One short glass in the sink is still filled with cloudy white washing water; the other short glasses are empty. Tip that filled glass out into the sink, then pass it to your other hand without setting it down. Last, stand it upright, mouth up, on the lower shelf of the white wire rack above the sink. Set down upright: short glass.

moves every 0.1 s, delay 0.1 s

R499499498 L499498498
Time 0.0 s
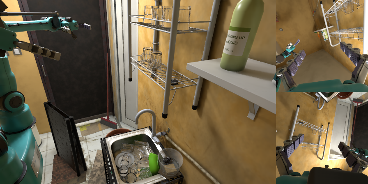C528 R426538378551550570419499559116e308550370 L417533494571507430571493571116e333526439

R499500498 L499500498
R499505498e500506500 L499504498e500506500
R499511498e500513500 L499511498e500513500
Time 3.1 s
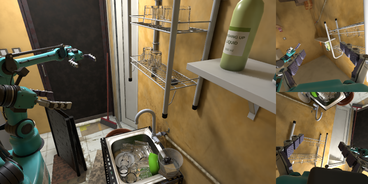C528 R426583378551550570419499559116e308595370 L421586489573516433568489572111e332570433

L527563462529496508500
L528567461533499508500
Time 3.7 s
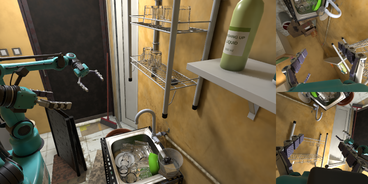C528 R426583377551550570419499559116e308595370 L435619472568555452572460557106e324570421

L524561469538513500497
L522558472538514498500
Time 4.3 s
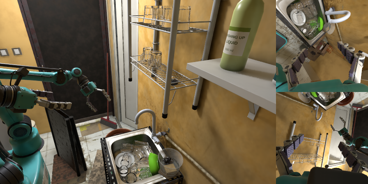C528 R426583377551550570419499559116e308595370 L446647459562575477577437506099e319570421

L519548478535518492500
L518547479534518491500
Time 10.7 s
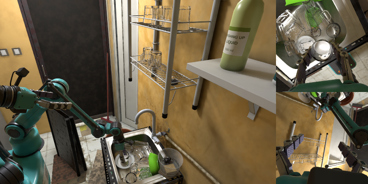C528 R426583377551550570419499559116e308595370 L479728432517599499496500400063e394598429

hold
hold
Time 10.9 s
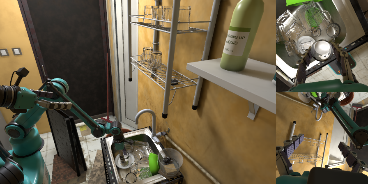C528 R426583377551550570419499559116e308595370 L479728432517598499496500400063e394598429

L500498499500496500500
L501498497500490500500
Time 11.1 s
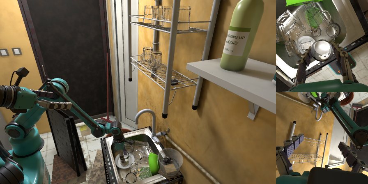C528 R426583377551550570419499559116e308595370 L479728432517598500496500400063e394598429

L502498495499481500500
L503497493498473501500
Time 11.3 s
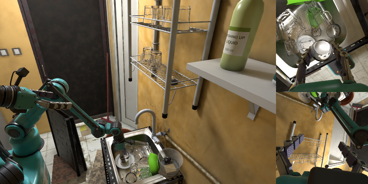C528 R426583377551550570419499559116e308595370 L479728431517599501504500400063e394599428

L504496491496467503500
L505495489494464505500
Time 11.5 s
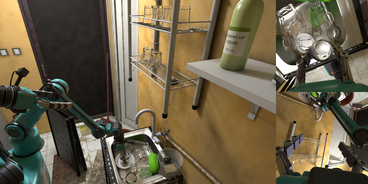C528 R426583377551550570419499559116e308595370 L480727429515599502527498404063e395599427

L505495485491463507500
L505494482487464508500
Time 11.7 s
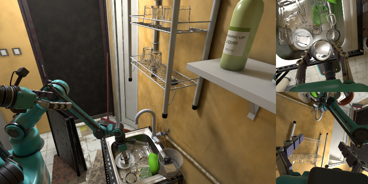C528 R426583377551550570419499559116e308595370 L481727427511599500546495411063e396600427

L504493478483465508500
L504492475480466507500
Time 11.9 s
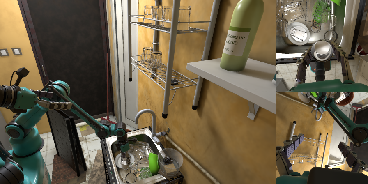C528 R426583377551550570419499559116e308595370 L482726424508600494559491420063e397602427

L505491473478467506500
L504491473476469505500
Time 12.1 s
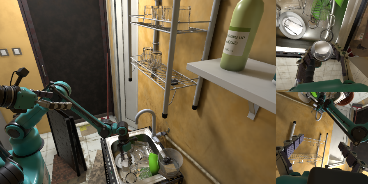C528 R426583377551550570419499559116e308595370 L483725419506598481576483438063e397602428

L505491477474471503500
L505491482472473501500
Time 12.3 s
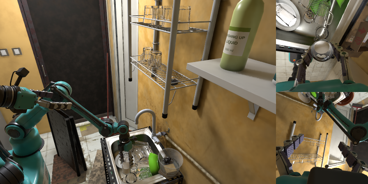C528 R426583377551550570419499559116e308595371 L484724415509595469586477454063e398603430

L505491489472477499500
L505491495473480497500
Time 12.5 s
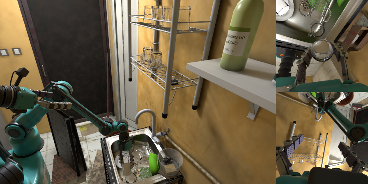C528 R426583377551550570419499559116e308595371 L485723413513590459590472466063e398603433

L504492499476484496500
L503492501478487496500
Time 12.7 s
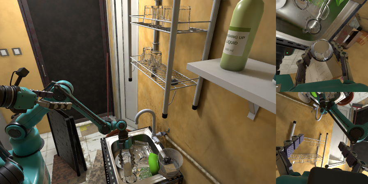C528 R426583377551550570419499559116e308595371 L486722413519584448592466479063e398604436

R499499500499499499500 L502492502479490495500
R500499500497497497500 L501493502480492495500
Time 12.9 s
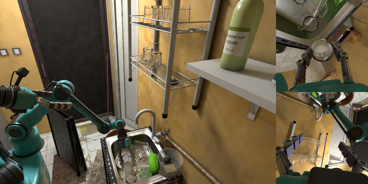C528 R426583377551550570419499559116e308595370 L486721413524577440592462489063e399605439

R503500500493493494500 L501493503481493494500
R507500501489489491497 L500493503482494494500
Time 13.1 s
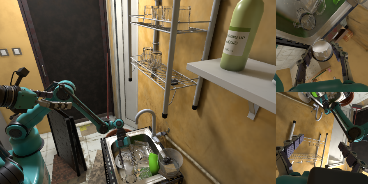C528 R427583377550550570418503557116e308595369 L486721413529569434591459498063e400607441

R510501502485485487500 L499493503482495494500
R513502502483482485495 L499494503481496494500
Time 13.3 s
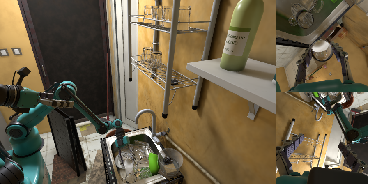C528 R428583378548553570414512550114e309593366 L487720414534561428590456505063e401610444

R514503503481480483500 L499494503481497494500
R514503504481480482500 L499494504481498493500
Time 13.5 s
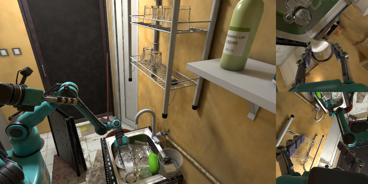C528 R431584378545556570411524539111e311590362 L487719414537552423588454511063e402613447

R514503505481480482500 L498494504481499493500
R514503505482480482497 L497494504481500493500
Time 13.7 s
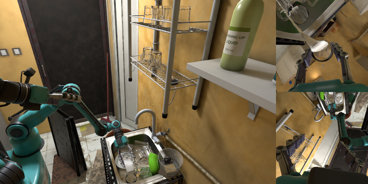C528 R433585379543558569410537525111e312588358 L487718415540542419586452517063e404617449

R513504506482479482500 L497494504481500493500
R514504507482479481500 L497494505481500493500
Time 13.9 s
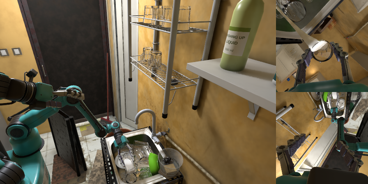C528 R436585380541561568413547510108e314586355 L486718416541532415584451522063e405622452

R514504507482478481500 L497494505481500493500
R514505508482478481497 L497494505481500493500
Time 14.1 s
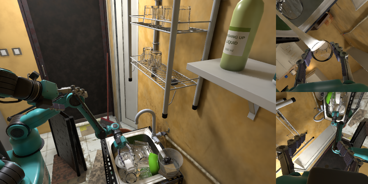C528 R439587381539564566420559491106e316584351 L486717417543518411582450529063e407627454

R514505508483478482500 L497494505481500493500
R514505509483478482500 L497495505482501493500
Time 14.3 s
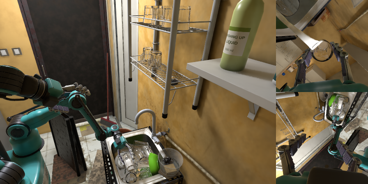C528 R441588383538566565426564479105e319583348 L486716417543510410580450533063e408632456

R514505510484478482500 L497495504485501494500
R514505511484478481497 L498496503489500496500
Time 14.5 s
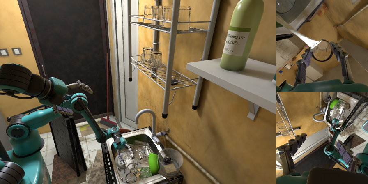C528 R443589384537568563436568464105e321581346 L485716418543500410579451537063e409638457

R514506511484478481500
R513506511484478481500 L499497500497500499500
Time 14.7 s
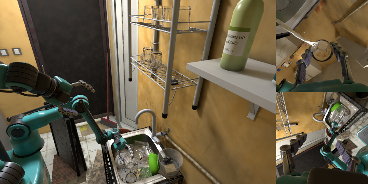C528 R446590386536570561449570450102e323580344 L485716418543495410578451540063e410640458

R513506512484478481500 L499494500501500498500
R514507513485478482497 L499488499505500495500
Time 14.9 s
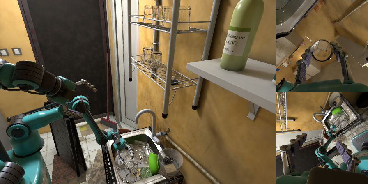C528 R449591388536572559467569436100e325579342 L485715418543495410577450540063e410641458

R514507514485477482500 L500475498512501490500
R514507514485477482500 L501462497519501485500
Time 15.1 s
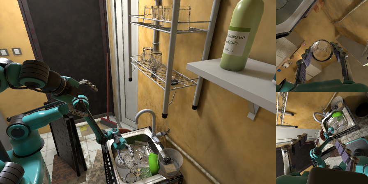C528 R451593390536573558478567429099e328578340 L485713418543497410575446537063e409637457

R513507515485477481500 L501449497524502480500
R513508515485477481497 L500442497528503477500
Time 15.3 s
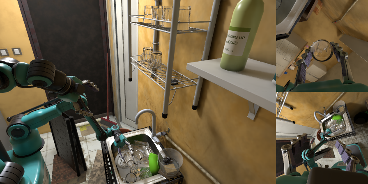C528 R454594393536574556495562422099e330577339 L486706418542505409570435529063e406627456

R513508516485477481500 L499438499529505475500
R514508517485477481500 L499437501530507475500
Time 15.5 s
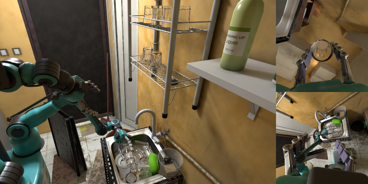C528 R456596395537575555512555417096e332576338 L486696418541515410561422515063e401614453

R514508518485477481500 L498436503529509475500
R514509519485477482496 L498436505529510475500
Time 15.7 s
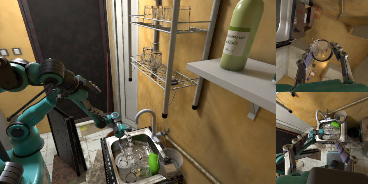C528 R459598399538576553532543416094e335575337 L486684418539527412547412494063e394603450

R514509519486477482500 L497435507529512475500
R513509519486476482500 L497435508529513476500
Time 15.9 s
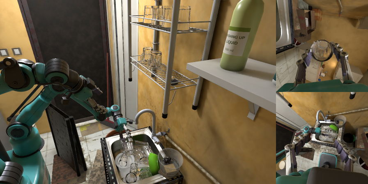C528 R461599401538576552543535417092e337574336 L486676419538534414537409480063e386594447

R514509520486476481500 L496434510528515476500
R513510521485476481500 L496433512528516477500
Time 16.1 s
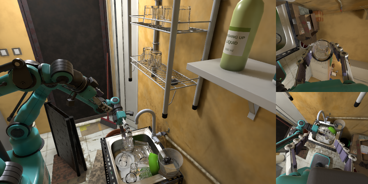C528 R464601405540576551560520423092e340574336 L486664421536546418519411459063e378587444

R514510522485477481500 L495432514527518478500
R514510522485477481496 L495431515527520479500
